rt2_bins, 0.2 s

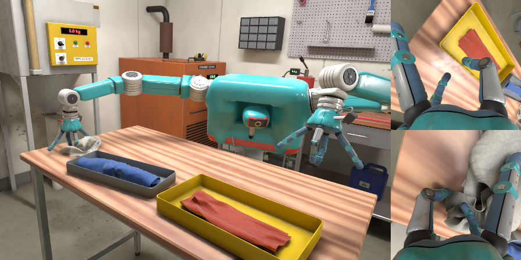R 441 -693 13, 2 0 -100, 39 92 1, 30, tips 0 -21 123, 95 0 110, 0 22 123, -92 0 112. L 574 260 193, 37 -10 -92, 89 -25 39, 34, tips 0 24 123, 96 0 109, 0 -24 123, -96 0 108. Base. Camera 1304 235 450, -89 -37 -28, -39 92 4

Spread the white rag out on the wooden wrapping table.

0 128 128 128 128 128 128 194 128 128 128 128 128 128 128 128 128 128 128 128 128 128 128 128 128 128 187 128 128 128 128 128 128 128 128 128 128 128 128 128 128 128
